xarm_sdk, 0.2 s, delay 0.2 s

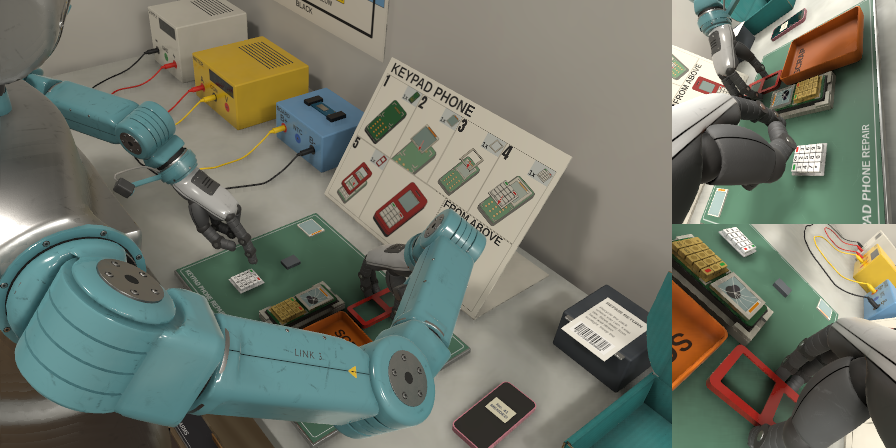R 528 -59 27, 0 1 -100, -1 100 1, 45, tips 15 15 125, 20 75 125, 4 75 126. L 348 150 79, 2 -3 -100, -62 78 -4, 0, tips 33 -77 95, 29 -110 121, 5 -40 64. Base. Camera -11 -621 789, 48 62 -62, 81 -59 4
right.set_servo_cartesian([528.2, -58.9, 27.3, 179.2, -0.1, -179.6])
right.set_gripper_position(398)
right.move_thumb(15.2, 14.7, 124.7)
right.move_index(20.5, 74.5, 125.5)
right.move_middle(3.6, 74.7, 125.6)
left.set_servo_cartesian([348.3, 150.1, 79.1, -177.8, 0.0, -141.5])
left.set_gripper_position(0)
left.move_thumb(32.6, -77.4, 95.0)
left.move_index(28.7, -110.0, 121.2)
left.move_middle(5.1, -40.0, 64.2)
base.move(0.0, 0.0, 0.0)

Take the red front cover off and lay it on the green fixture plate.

right.set_servo_cartesian([528.2, -58.8, 38.3, 178.8, 0.1, -179.6])
right.set_gripper_position(466)
right.move_thumb(15.3, 10.6, 124.7)
right.move_index(20.5, 80.6, 125.5)
right.move_middle(3.5, 80.7, 125.6)
left.set_servo_cartesian([348.3, 150.0, 79.0, -177.8, 0.0, -141.5])
left.move_thumb(32.6, -77.6, 94.8)
left.move_index(29.2, -110.3, 121.7)
left.move_middle(5.1, -39.2, 64.7)
base.move(-0.2, 0.0, 0.0)
